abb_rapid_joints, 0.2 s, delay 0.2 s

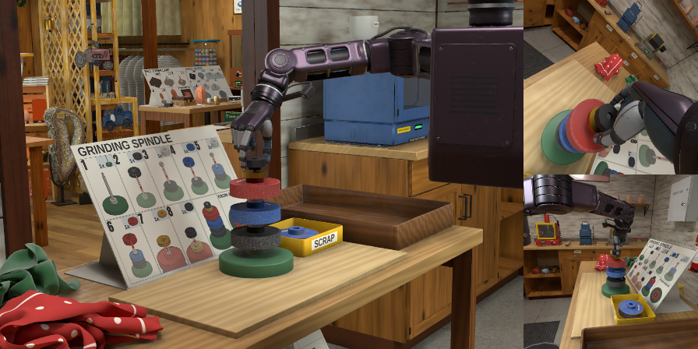R joints 98 43 -103 80 127 -60 -55, 541 -131 1089, -1 0 -100, 15 99 0, 37, tips 12 5 105, 13 73 106, 5 37 62, -8 34 56, -18 33 50. Torso joints 755. Base. Camera -282 1151 1325, 53 -83 -17, -85 -53 -2
MoveAbsJ [97.9,43.5,-102.8,80.3,126.6,-60.1,-55.3], vmax, fine, tool0;
g_MoveTo 37.1;
Set_thumb [12.5,5.3,104.8];
Set_index [12.6,73.2,105.6];
Set_middle [5.4,36.9,62.0];
Set_ring [-8.4,33.7,55.6];
Set_little [-17.9,32.6,49.8];
Set_torso [755.4];
Set_base [0.0,0.0,0.0];

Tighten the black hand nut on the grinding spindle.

MoveAbsJ [97.6,33.7,-105.5,62.7,138.1,-79.7,-88.1], vmax, fine, tool0;
g_MoveTo 22.1;
Set_thumb [12.5,15.7,104.8];
Set_index [12.6,61.7,105.6];
Set_middle [5.4,36.6,61.8];
Set_ring [-8.4,33.8,54.9];
Set_little [-17.8,32.6,49.6];
Set_base [0.1,0.1,0.0];
